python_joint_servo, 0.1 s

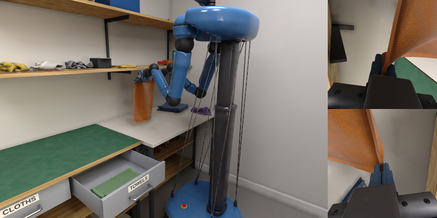R joints -19 9 125 -17 -76 -76, 605 -107 1191, 87 -1 -49, 49 0 87, 6. L joints -18 9 125 -16 -75 -77, 608 110 1193, 87 0 -49, -49 0 -87, 7. Torso joints 796. Base. Camera -585 1248 1383, 60 -76 -25, -78 -62 1
right.servo_j([-0.325, 0.159, 2.181, -0.299, -1.320, -1.333])
right.gripper.move(0.006)
left.servo_j([-0.307, 0.163, 2.180, -0.275, -1.315, -1.348])
left.gripper.move(0.007)
torso.move(0.796)
base.move(0.000, 0.000, 0.000)

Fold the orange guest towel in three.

right.servo_j([-0.343, 0.110, 2.231, -0.311, -1.342, -1.323])
right.gripper.move(0.007)
left.servo_j([-0.324, 0.114, 2.231, -0.285, -1.337, -1.336])
left.gripper.move(0.000)
